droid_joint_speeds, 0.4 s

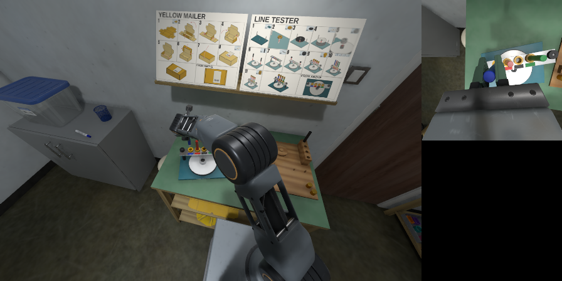R joints -49 37 86 -39 32 64, 512 415 238, 58 14 -80, 24 -97 0, 15. Torso joints 548. Base. Camera 17 184 773, 65 15 -74, 22 -98 0

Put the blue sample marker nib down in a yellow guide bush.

[0.00, 0.04, 0.01, -0.05, -0.04, 0.06, 0.93, 0.000, 0.000, 0.000, 0.000]
